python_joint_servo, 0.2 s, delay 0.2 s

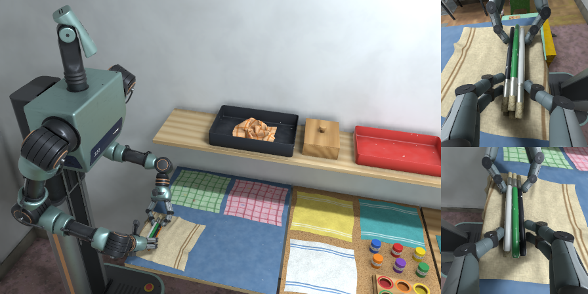R joints -32 -5 113 43 -78 -16, 257 -49 801, 11 72 -69, 99 1 16, 31, tips 0 -25 146, 12 24 147, -12 24 147. L joints -32 -3 114 43 -78 -14, 259 62 800, 12 -70 -71, -99 0 -16, 30, tips 0 24 146, 12 -24 147, -12 -23 146. Torso joints 781. Base. Camera 759 -1010 1975, -19 80 -56, 97 24 2
right.servo_j([-0.562, -0.089, 1.964, 0.751, -1.369, -0.272])
right.gripper.move(0.031)
right.move_thumb(0.000, -0.025, 0.146)
right.move_index(0.012, 0.024, 0.147)
right.move_middle(-0.012, 0.024, 0.147)
left.servo_j([-0.563, -0.057, 1.981, 0.746, -1.363, -0.237])
left.gripper.move(0.030)
left.move_thumb(0.000, 0.024, 0.146)
left.move_index(0.012, -0.024, 0.147)
left.move_middle(-0.012, -0.023, 0.146)
torso.move(0.781)
base.move(0.000, 0.000, 0.000)

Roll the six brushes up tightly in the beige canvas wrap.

right.servo_j([-0.562, -0.088, 1.966, 0.753, -1.376, -0.265])
right.gripper.move(0.040)
right.move_thumb(0.000, -0.029, 0.146)
right.move_index(0.012, 0.029, 0.147)
right.move_middle(-0.012, 0.028, 0.147)
left.servo_j([-0.564, -0.061, 1.984, 0.742, -1.365, -0.238])
left.gripper.move(0.040)
left.move_thumb(0.000, 0.030, 0.146)
left.move_index(0.012, -0.027, 0.147)
left.move_middle(-0.012, -0.027, 0.147)
